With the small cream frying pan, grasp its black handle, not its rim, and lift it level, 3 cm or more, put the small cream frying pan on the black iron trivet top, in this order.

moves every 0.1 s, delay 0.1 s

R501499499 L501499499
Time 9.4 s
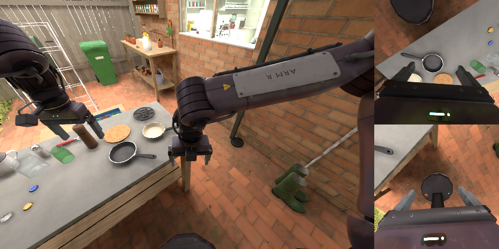C543 R501606311500600500600500505110e572513297 L409585324500600500400500495110e390506251

B502499499
R501500499 B508496495
B516491491
B523486486
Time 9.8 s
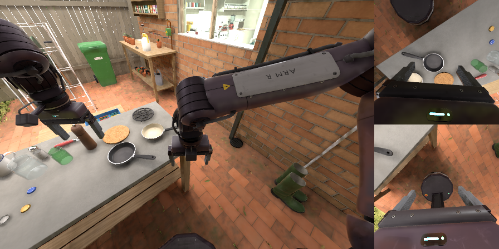C543 R502606311501600500600499505110e572514298 L409585324500600500400500495110e390506251

B530482482
B537479478
B541477475
B544474473
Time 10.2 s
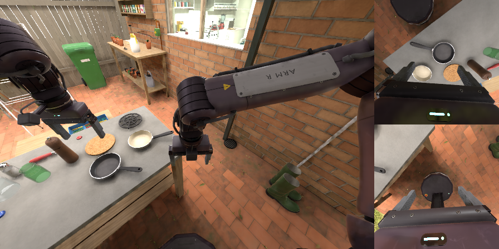C543 R502606311500600500600500505110e570514296 L409585324500600500400500495110e389505249

B547472472
B549471471
B548472471
B547473471
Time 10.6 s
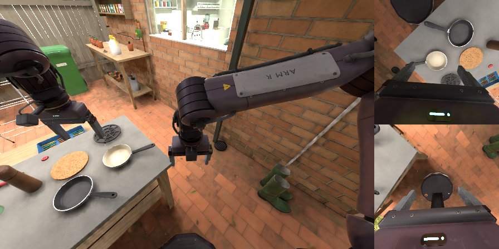C543 R502606311500600500600500505110e570513295 L409585324500600500400500495110e388505247

B545474472
B541476475
B537478478
B531482481
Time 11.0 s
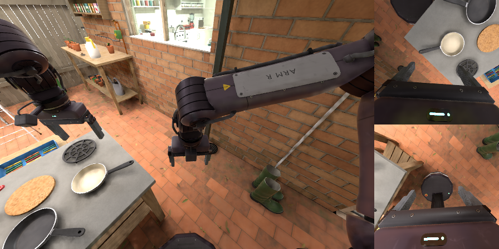C543 R501606310500600500600500505110e570513295 L409585323500600500400500495110e388505247

B524486485
B517491490
B510495495
hold
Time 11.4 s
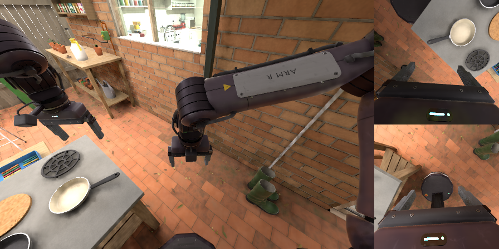C543 R501606310500600500600500505110e570513296 L409585323500600500400500495110e388505249

hold
hold
hold
hold
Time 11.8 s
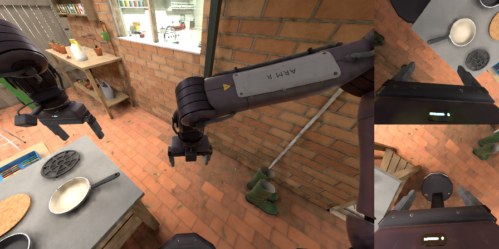C543 R501606311500600500600500505110e572513298 L409585324500600500400500495110e390506251

hold
hold
hold
L500505496499505501462e505496504
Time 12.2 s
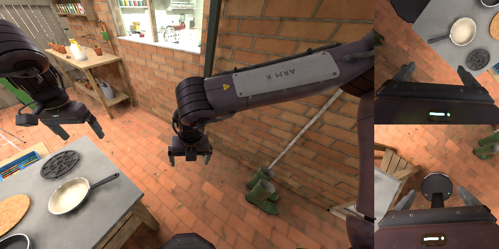C543 R501606311500600500600500505110e571513297 L409585324500600500400500495110e390505251

L500512495498511502500e506496506
L501517494497514502500
L500520493496516502500
L499520493496517503500
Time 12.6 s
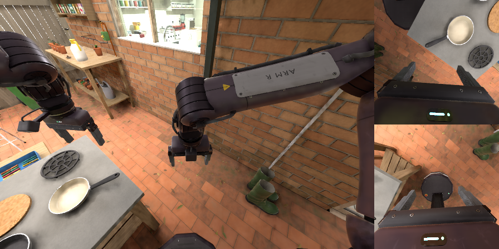C543 R501606311500600500600500505110e571513298 L409591322498600496401498512100e391505253

L499520492496517503500
L500520492497517502500
L499520493497517502500
L499520493496517503500e503504513
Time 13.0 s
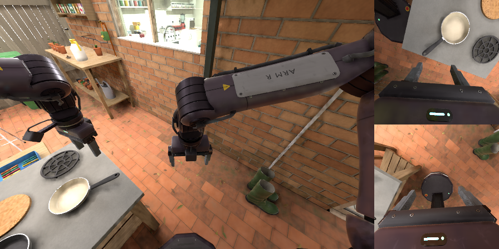C543 R501606311500600500600500505110e571513297 L408601319492599492407496538072e392505256

L498519493496516503500e502506514
L498519494496516503500e499509513
L498520493496517503500e497511513
L498520493496517502500
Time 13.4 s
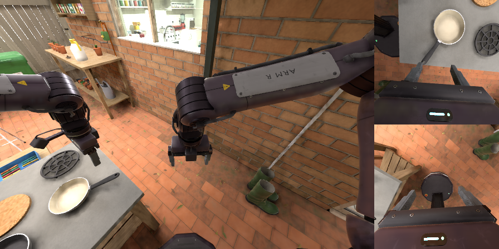C543 R501606311500600500600500505110e571513297 L406610317485598488420495560072e392507261

L498520494497517502500
L498520494497517503500e502508514
L498519495496517503500e498513514
L497520495496517503500e500512514
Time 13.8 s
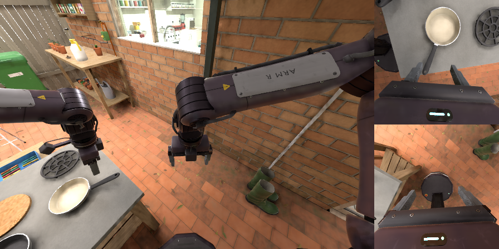C543 R501606311500600500600500505110e571513297 L405619315478597487439497579072e392511266

L496519495497516503500e500511512
L496515496497514502500e497512509
L497511497498510501500e498510508
L499506498499505501500
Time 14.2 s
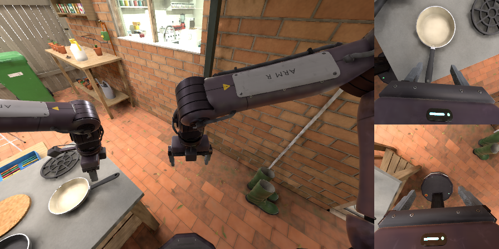C543 R501606311500600500600500505110e572513297 L403627313472595488459500591072e391516270

hold
hold
hold
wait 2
L501498498
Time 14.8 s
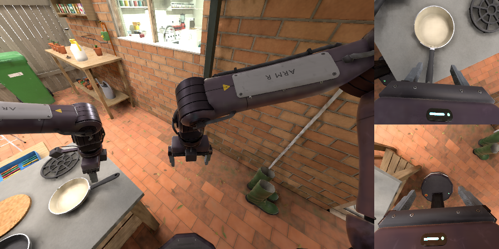C543 R501606311500600500600500505110e571514297 L403628313471595488461500592072e391517271

hold
hold
hold
L499515492500501500500
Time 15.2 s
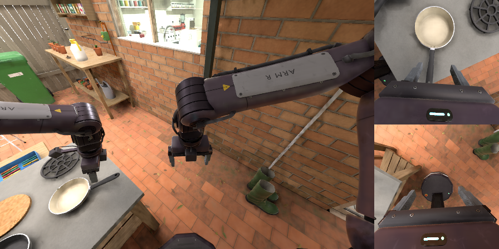C543 R501606311500600500600500505110e571514298 L403628313471595488461500592072e391517271

L496532486
L494539485500501500500
L493537487
L495527491500501500500
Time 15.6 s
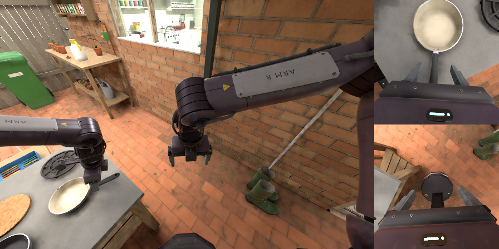C543 R501606311500600500600500505110e572514298 L401642308471595488462500593072e389522273

L497517495
L499507498
hold
L501499499
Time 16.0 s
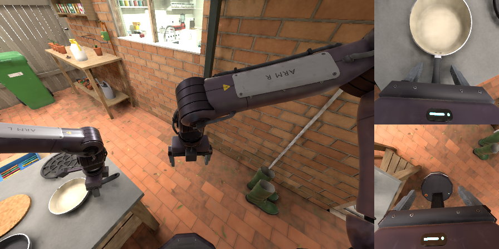C543 R501606311500600500600500505110e572514297 L399648306471595488463500593072e389527275

hold
L501499499500500500460
L501499499500500500460
L501499500501500500460
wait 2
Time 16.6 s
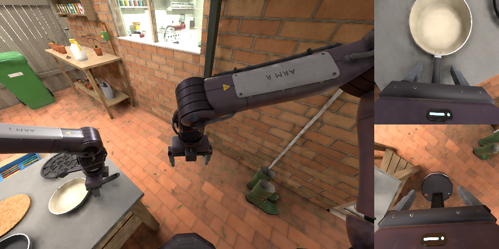C543 R501606311500600500600500505110e572514297 L399648306471595489463500593065e388527275

L500499498500500500460
L501499499500500500460
L501499499500500500468
hold
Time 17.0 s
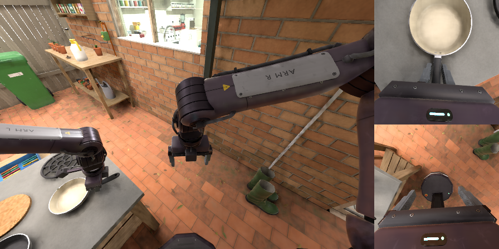C543 R501606311500600500600500505110e572514297 L399648306472595489463500593020e388527275

hold
L501496499
L501485499
L501472499
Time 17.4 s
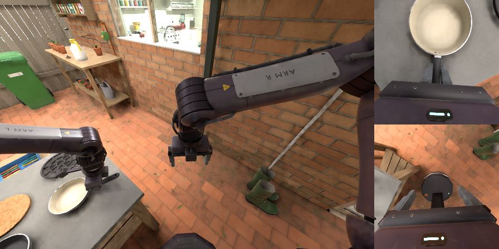C543 R501606311500600500600500505110e572513297 L399647306472595489463500593018e388527274

L501463499
L501463498
L501477498
L500492499
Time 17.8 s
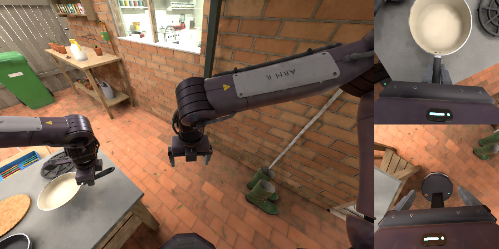C543 R501606311500600500600500505110e572514298 L399633306472595489463500593018e387520267

R501500500
hold
L499498500499501502500
L491498505499504502500
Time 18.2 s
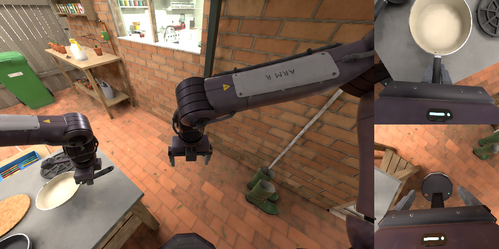C543 R502606311500600500600500505110e572514297 L399633306472595489463500593018e387519266

L481498513500507501500
L469498521500510501500
L460498526500512501500
L457498527500513501500
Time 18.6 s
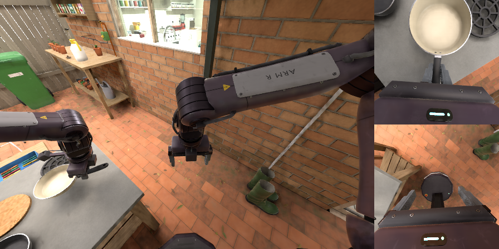C543 R501606311500600500600500505110e572514298 L388633314470595492475501597018e386520266

L458498527500513501500
L458500528500513501500
L460503527500513501500
L467511522500512502500
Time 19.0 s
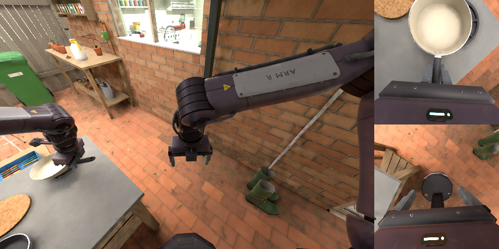C543 R502606311500600500600500505110e572514297 L369634326469595497495501600018e386521268

L476517516501510502500
L486518509501509501500
L495515503500507501500
L500510500500504501500
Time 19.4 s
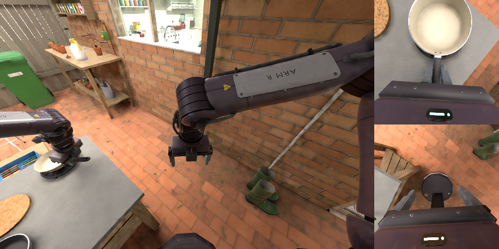C543 R502606311500600500600500505110e572514297 L360641332469595502511501599018e387526272

L502505499
L501501499
hold
hold
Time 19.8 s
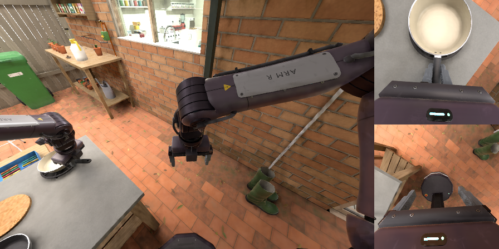C543 R502606311500600500600500505110e572513297 L360644333469595503513501599018e387528274

L501498499501500501500
hold
hold
L501499498500500500530
hold
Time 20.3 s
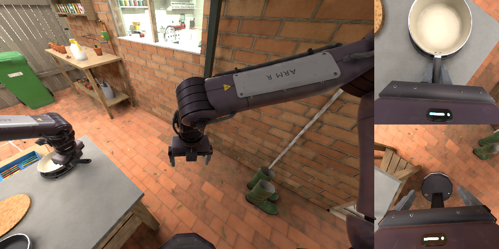C543 R502606311500600500600500505110e572514297 L360644333469595504513500599018e387528273

L501498499
hold
hold
hold
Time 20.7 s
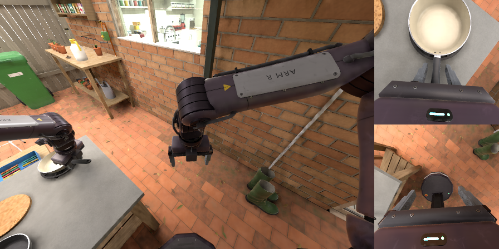C543 R502606311500600500600500505110e572514297 L360644333469595504513500599048e387528273

L501497498500500500524
L505487498
L509475498
L513462498
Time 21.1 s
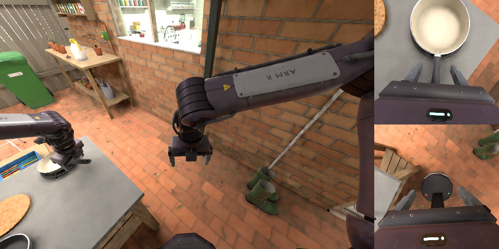C543 R502606311500600500600500505110e572514297 L361641332469595504513500599072e387527272

L516455497
L517452497
L516454497e501487487
L514460498e500492489
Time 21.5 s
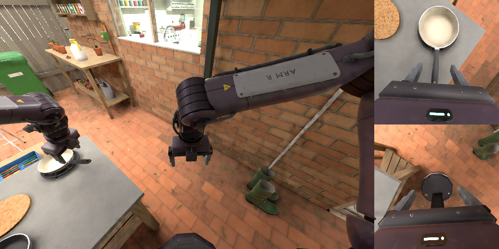C543 R502606311500600500600500505110e572514297 L367622332469595504513500599072e388517266

L510470498e503492495
L506483498e504494500
L503494499e503499503
Le502501504
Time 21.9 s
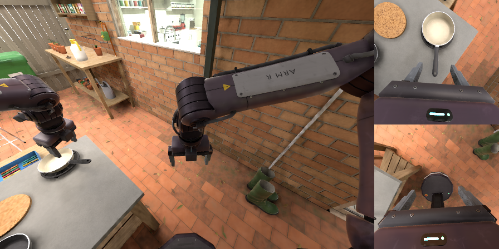C543 R502606311500600500600500505110e572513298 L371611332469595504513500599072e388513261

hold
hold
hold
hold
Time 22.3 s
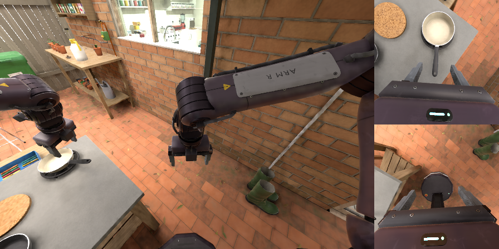C543 R502606311500600500600500505110e572513297 L371611332469595504513501599072e388513261

hold
hold
hold
hold
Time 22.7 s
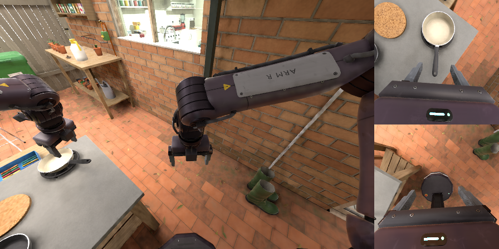C543 R502606311500600500600500505110e572513297 L371611332469595504513501599072e388513261

done
